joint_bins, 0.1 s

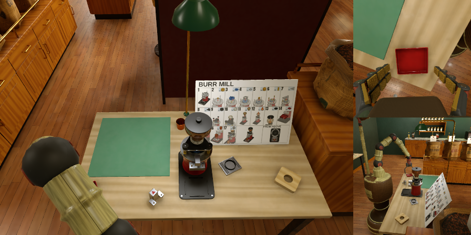R joints 14 12 39 94 -5 36 112, 525 -139 45, -3 -5 -100, -85 52 1, 123. Torso joints 144. Base. Camera -104 21 1084, 36 -56 -75, -85 -53 -1

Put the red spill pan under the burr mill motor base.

128 130 129 127 128 126 128 238 128 128 128 128
